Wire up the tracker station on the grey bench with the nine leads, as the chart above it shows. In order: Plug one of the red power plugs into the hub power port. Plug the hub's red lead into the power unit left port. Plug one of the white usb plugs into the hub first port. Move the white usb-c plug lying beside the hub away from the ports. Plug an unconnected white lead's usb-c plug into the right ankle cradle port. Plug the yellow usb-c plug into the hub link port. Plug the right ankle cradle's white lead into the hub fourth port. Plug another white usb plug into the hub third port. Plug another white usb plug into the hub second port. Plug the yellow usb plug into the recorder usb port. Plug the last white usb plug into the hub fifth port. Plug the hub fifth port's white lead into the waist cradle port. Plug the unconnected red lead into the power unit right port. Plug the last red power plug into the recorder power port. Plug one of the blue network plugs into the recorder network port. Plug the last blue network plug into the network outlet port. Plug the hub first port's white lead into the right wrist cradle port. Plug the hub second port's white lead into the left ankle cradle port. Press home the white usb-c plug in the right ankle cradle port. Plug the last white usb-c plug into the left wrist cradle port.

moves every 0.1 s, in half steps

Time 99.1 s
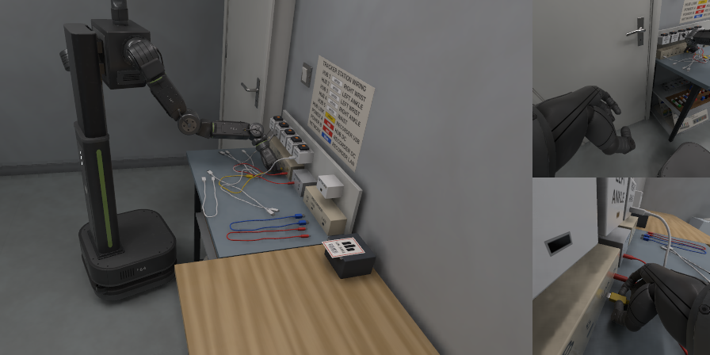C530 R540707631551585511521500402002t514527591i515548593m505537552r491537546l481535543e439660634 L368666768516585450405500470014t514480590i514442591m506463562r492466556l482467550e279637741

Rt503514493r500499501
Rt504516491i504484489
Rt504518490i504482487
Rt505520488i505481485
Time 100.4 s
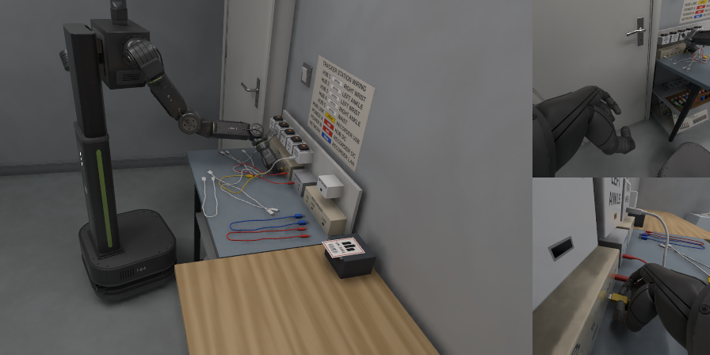C530 R541707632556582510517501401002t512528591i515548593m505537552r491536547l481535543e439660635 L367666768516585450405500470014t514480590i514442591m506463562r492466556l482467550e279637741

R506498502
hold
hold
R500494503499496504500t508526481i507475477
R499490504498492509500i507475476
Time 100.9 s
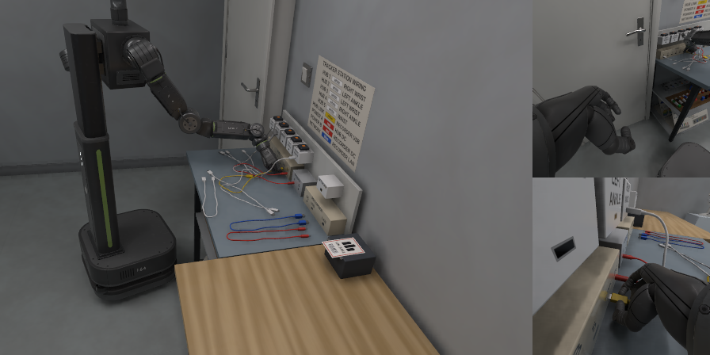C530 R541707632556582510517500401002t512528591i515548593m505537552r491536547l481535543e439660635 L367666768516585450405500470014t514480590i514442591m506463562r492466556l482467550e279637741

R504490505500498500500
R508492506504506488500
R511494508506512479500t506527480i507474476
R513496510505514476500
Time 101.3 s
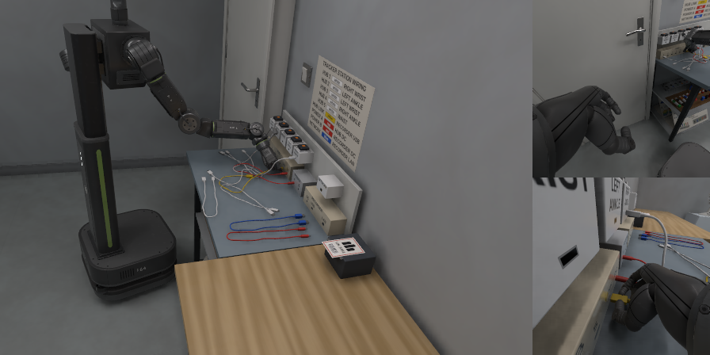C530 R541706632558581510516501401002t513529591i515549594m505537552r491536547l481535543e439660635 L367666768516585450405500470014t514480590i514442591m506463562r492466556l482467550e279637741

R516498509505512476500
R516500509504512478500
R517500508503510482500
R520498507503510490500
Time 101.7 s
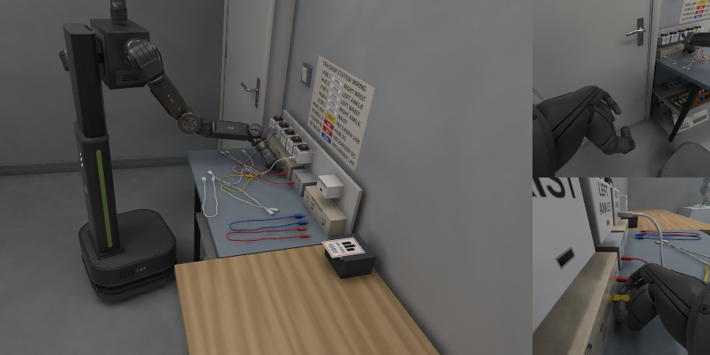C530 R542706633567574507509502400001t511530590i515550594m505537552r491536547l481535543e439660637 L367666768516585450405500470014t514480590i514442591m506463562r492466556l482467550e279637741

hold
R514496505
Rt509524483
hold
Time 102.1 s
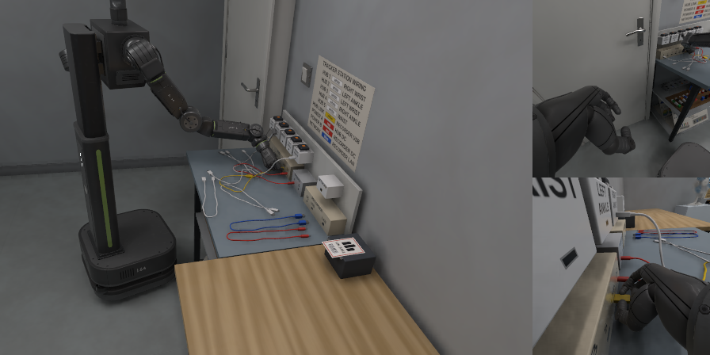C530 R543706633569572506506502400000t510531589i515550594m505537552r491536547l481535543e440659638 L367666768516585450405500470014t514480590i514442591m506463562r492466556l482467550e279637741

hold
R506498499500490500500
R500500497500482500500
R496500495500478500500
R494498495498480499500
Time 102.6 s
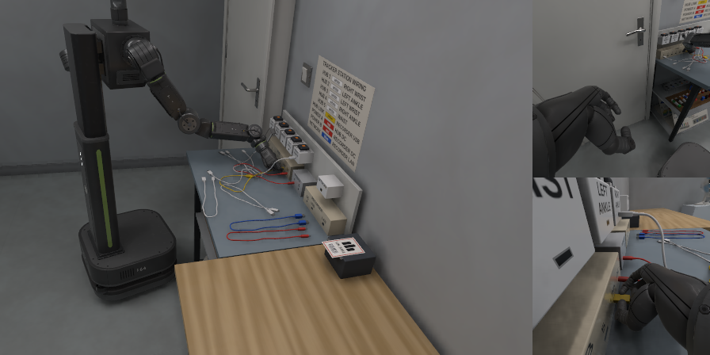C530 R543706633568573510513502401000t510531590i515550594m505537552r491536547l481535543e438661636 L367666768516585450405500470014t514480590i514442591m506463562r492466556l482467550e279637741

R495498496500486497500
hold
hold
R496498499500498500500
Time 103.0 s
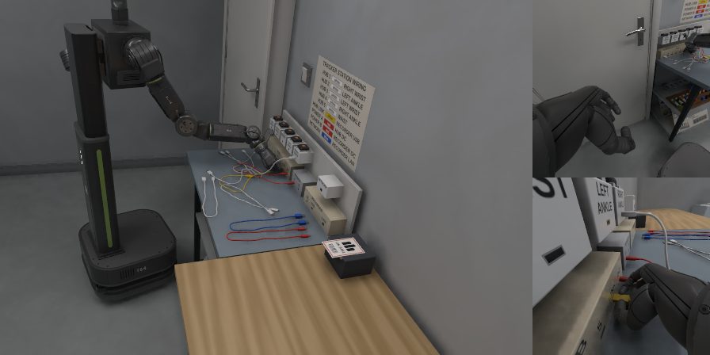C530 R542706633568572514518502402001t511531590i515550594m505537552r491536547l481535543e436662634 L368666768516585450405500470014t514480590i514442591m506463562r492466556l482467550e279637741

hold
hold
hold
R498498499
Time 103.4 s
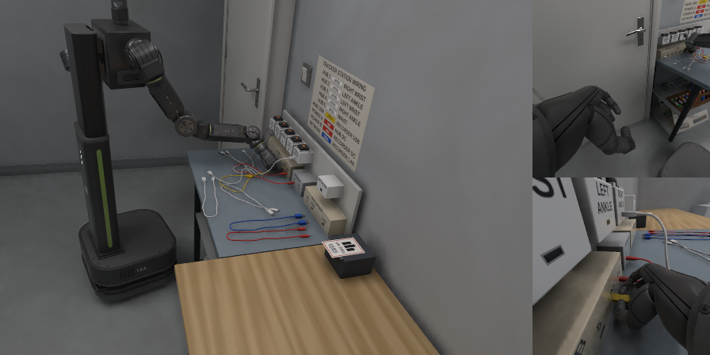C530 R542706633568572514519502402001t511531590i515550594m505537552r491536547l481535543e435662634 L368666768516585450405500470014t514480590i514442591m506463562r492466556l482467550e279637741

R500498500t506518488i505478483m500500503r500500501l501500501
Rt504504496i501493493m500500506r500499503l501498504
Rt503494500i499505497m500499506r500498507
Rt503492501i499507498m500500505r500498507l500499506
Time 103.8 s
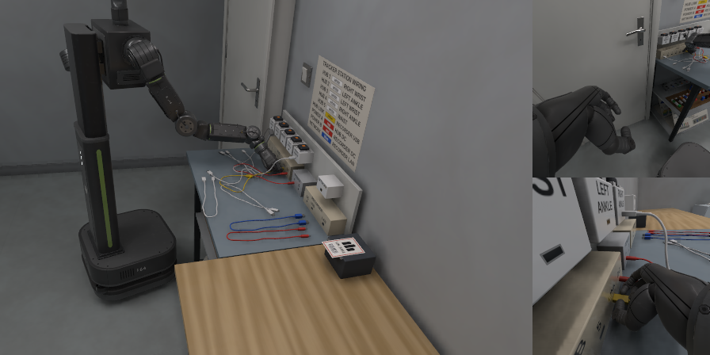C530 R542706633568572514519502402002t513529589i515551592m505537557r491534550l482533546e436662634 L368666768516585450405500470014t514480590i514442591m506463562r492466556l482467550e278637741

R498496499t502491502i499507499m500501503r500499505l500500505
R495494496t501496500i500503500m500500504
R489488494l500500502
R473472490500494500500t500501500
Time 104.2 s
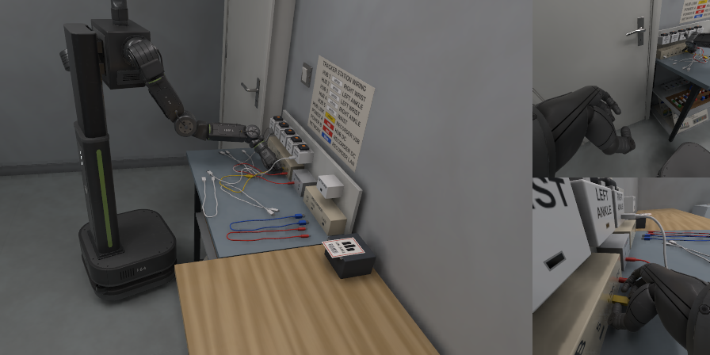C530 R542705633568572514519502402012t515522590i515557591m505537562r492533555l482533551e435662633 L368666768516585450405500470014t514480590i514442591m506463562r492466556l482467550e278637741

R455458484499486502500t499497500i499503500l501500500
R434448475499466504500
R418448469498448506500l500500499e403532392
R412452467495432506500l500500499e402516357
